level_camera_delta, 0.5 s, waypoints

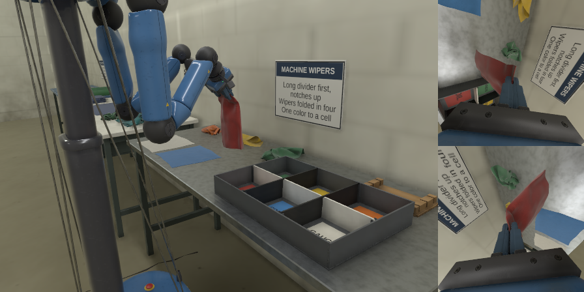R 31 174 1292, 34 68 65, -64 67 -38, 6. L -10 173 1361, 63 75 23, 65 -66 38, 3. Base. Camera 512, -1 29 96, 100 5 0

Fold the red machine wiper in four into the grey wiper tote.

R504499497498500498494 L499500499499498499498 B500500500
